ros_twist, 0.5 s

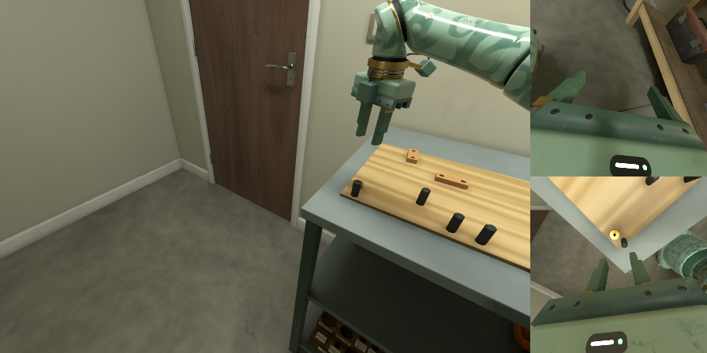R 639 -362 1015, 0 0 -100, -99 -15 0, 38. L -113 357 383, -86 -8 -51, -27 91 31, 110. Base. Head -14 34. Camera 222 -22 1237, 80 -20 -56, -25 -97 0

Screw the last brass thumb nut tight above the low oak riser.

right_twist: {linear: {x: 0.012, y: -0.025, z: -0.158}, angular: {x: 0.00, y: 0.00, z: 0.00}}
right_gripper: {position: 0.038}
left_twist: {linear: {x: 0.000, y: 0.000, z: 0.000}, angular: {x: 0.00, y: 0.00, z: 0.00}}
left_gripper: {position: 0.110}
cmd_vel: {linear: {x: 0.000, y: 0.000}, angular: {z: 0.000}}
head: {pan: 0.00, tilt: 0.00}
